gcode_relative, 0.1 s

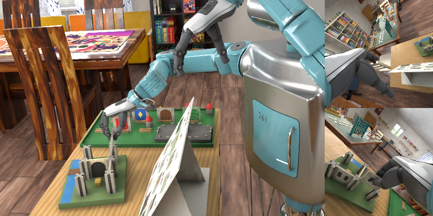R 537 -323 146, 24 -6 -97, 86 -44 24, 2, tips 15 38 125, 22 55 126, 5 57 125. L 433 99 475, 0 0 -100, -100 0 0, 96, tips 15 12 123, 21 -106 124, 4 -106 125. Base. Camera 859 812 734, -38 -84 -40, -89 44 -8

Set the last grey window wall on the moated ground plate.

T1 G91 G1 X0.1 Y-0.1 Z-1.5 A0.1 B1.0 C0.0 S0.0
